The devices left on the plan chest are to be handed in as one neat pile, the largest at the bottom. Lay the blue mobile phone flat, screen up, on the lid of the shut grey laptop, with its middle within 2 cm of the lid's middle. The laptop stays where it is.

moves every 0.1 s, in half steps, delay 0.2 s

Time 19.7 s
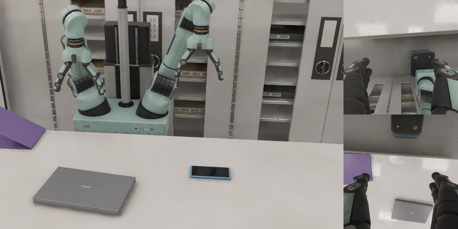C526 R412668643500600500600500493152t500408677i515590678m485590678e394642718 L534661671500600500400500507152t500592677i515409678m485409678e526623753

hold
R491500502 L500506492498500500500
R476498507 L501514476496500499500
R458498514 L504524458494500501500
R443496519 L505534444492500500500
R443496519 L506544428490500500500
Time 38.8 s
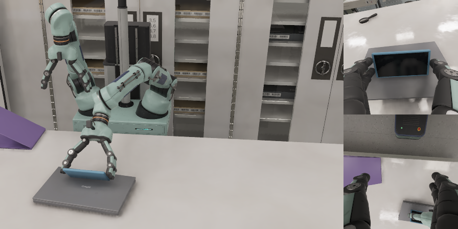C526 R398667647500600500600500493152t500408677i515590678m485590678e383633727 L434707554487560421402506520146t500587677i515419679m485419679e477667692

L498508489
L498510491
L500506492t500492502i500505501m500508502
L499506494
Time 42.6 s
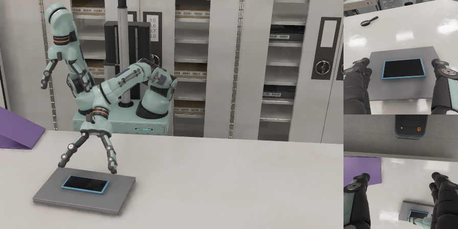C526 R398667647500600500600500493152t500408677i515590678m485590678e383633727 L435699555487560421402505520152t500592676i515410678m485409678e476667691

L511452537
L507462526
L504480513
L501492504
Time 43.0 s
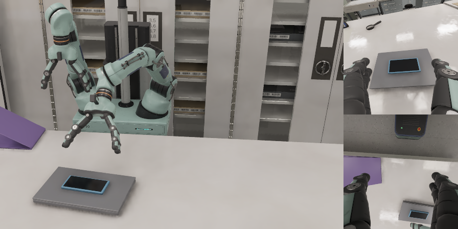C526 R398667647500600500600500493152t500408677i515590678m485590678e383633727 L437686564487560421402505520152t500592676i515410678m485409678e481653700

L500500500500498498500
hold
L500500500500500500500
hold
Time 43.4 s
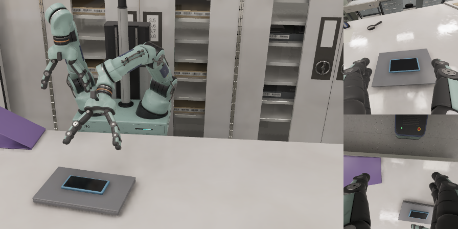C526 R398667647500600500600500493152t500408677i515590678m485590678e383633727 L437684565488560421402506520152t500592676i515410678m485409678e481651701

hold
hold
hold
hold
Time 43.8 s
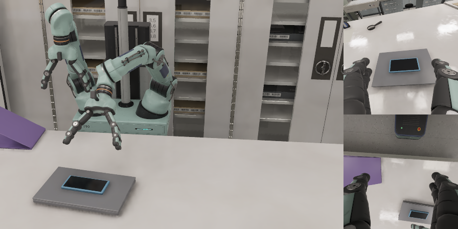C526 R398667647500600500600500493152t500408677i515590678m485590678e383633727 L437684565487560421402505520152t500592676i515410678m485409678e481651701

hold
hold
hold
hold
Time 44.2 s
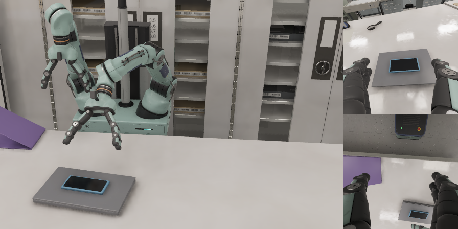C526 R398667647500600500600500493152t500408677i515590678m485590678e383633727 L437684565487560421402505520152t500592676i515410678m485409678e481651701

hold
hold
hold
hold
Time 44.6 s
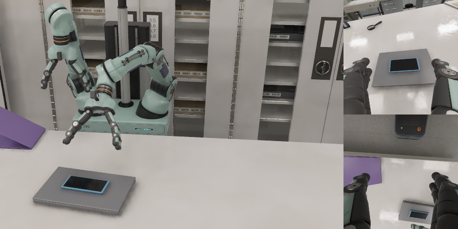C526 R398667647500600500600500493152t500408677i515590678m485590678e383633727 L437684565487560421402505520152t500592676i515410678m485409678e481651701

done
